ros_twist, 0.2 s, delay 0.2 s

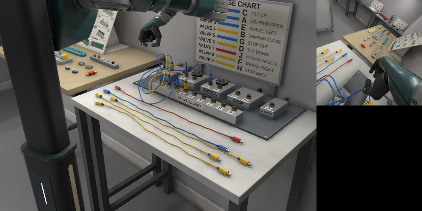R 537 -17 178, -15 -2 -99, 11 99 -4, 10, tips 18 29 106, 18 65 108, 6 43 74, -10 40 66, -22 39 59. Base. Camera -656 -643 600, 79 39 -46, 43 -90 -2

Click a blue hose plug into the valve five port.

twist: {linear: {x: -0.088, y: 0.089, z: 0.004}, angular: {x: 0.15, y: -0.60, z: 0.87}}
gripper: {position: 0.010}
thumb: {thumb_x: 0.000, thumb_y: 0.000, thumb_z: 0.000}
index: {index_x: 0.000, index_y: 0.000, index_z: 0.000}
middle: {middle_x: 0.000, middle_y: 0.000, middle_z: 0.000}
ring: {ring_x: 0.000, ring_y: 0.000, ring_z: 0.000}
little: {little_x: 0.000, little_y: 0.000, little_z: 0.000}
cmd_vel: {linear: {x: 0.000, y: 0.000}, angular: {z: 0.00}}
